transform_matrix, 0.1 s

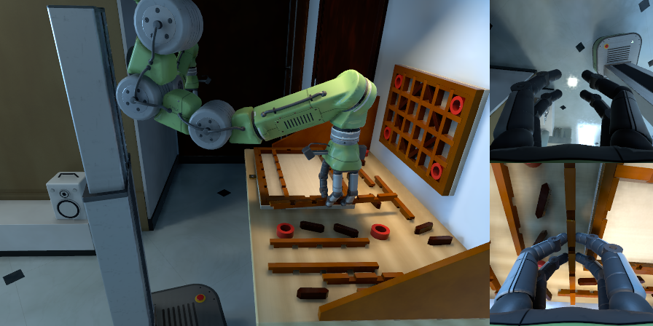R 418 -378 51, 0 0 -100, 16 99 0, 6, tips 18 -11 147, 18 12 147, -18 12 146, -18 -11 146. L 205 480 57, 1 0 -100, -18 -98 0, 30, tips 18 23 147, 18 -23 147, -18 -23 147, -18 23 147. Base. Camera 20 -927 445, 27 86 -43, 96 -29 1
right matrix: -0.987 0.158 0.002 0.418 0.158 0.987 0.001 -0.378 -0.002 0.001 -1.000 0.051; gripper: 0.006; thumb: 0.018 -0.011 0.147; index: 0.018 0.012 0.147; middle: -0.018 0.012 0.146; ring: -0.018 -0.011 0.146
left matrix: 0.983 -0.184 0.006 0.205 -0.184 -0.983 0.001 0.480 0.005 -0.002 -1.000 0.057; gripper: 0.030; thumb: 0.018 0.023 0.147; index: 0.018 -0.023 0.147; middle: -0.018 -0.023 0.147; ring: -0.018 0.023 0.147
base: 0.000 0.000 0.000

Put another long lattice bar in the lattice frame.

right matrix: -1.000 0.010 0.003 0.424 0.010 1.000 0.005 -0.357 -0.003 0.005 -1.000 0.057; gripper: 0.000; thumb: 0.018 0.003 0.140; index: 0.018 -0.008 0.137; middle: -0.018 -0.007 0.137; ring: -0.018 0.007 0.137
left matrix: 0.983 -0.184 0.007 0.205 -0.184 -0.983 0.001 0.480 0.006 -0.002 -1.000 0.057
